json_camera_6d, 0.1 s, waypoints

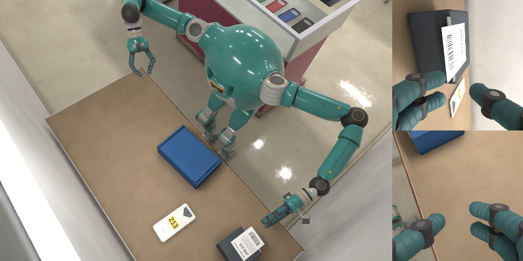R -225 -254 1168, 13 87 48, -95 25 -19, 24, tips 0 -21 146, 12 20 147, -12 20 147. L 262 338 1002, -83 56 1, -26 -38 -89, 23, tips 0 20 145, 12 -20 147, -12 -19 146. Base. Camera 1134, 6 -46 -89
{"right": {"position": [-0.225, -0.254, 1.168], "rotation": [0.284, 0.426, -0.859, -0.950, 0.249, -0.191], "gripper": 0.024, "thumb": [0.000, -0.021, 0.146], "index": [0.012, 0.020, 0.147], "middle": [-0.012, 0.020, 0.147]}, "left": {"position": [0.262, 0.338, 1.002], "rotation": [0.494, 0.740, -0.457, -0.261, -0.375, -0.889], "gripper": 0.023, "thumb": [0.000, 0.020, 0.145], "index": [0.012, -0.020, 0.147], "middle": [-0.012, -0.019, 0.146]}, "base": [0.000, 0.000, 0.000]}

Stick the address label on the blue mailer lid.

{"right": {"position": [-0.225, -0.254, 1.169], "rotation": [0.294, 0.433, -0.852, -0.947, 0.253, -0.198], "gripper": 0.024, "thumb": [0.000, -0.021, 0.146], "index": [0.012, 0.019, 0.147], "middle": [-0.012, 0.020, 0.147]}, "left": {"position": [0.281, 0.352, 0.998], "rotation": [0.559, 0.745, -0.365, -0.189, -0.314, -0.930], "gripper": 0.023, "thumb": [0.000, 0.021, 0.145], "index": [0.012, -0.020, 0.147], "middle": [-0.012, -0.020, 0.146]}, "base": [0.000, 0.000, 0.000]}
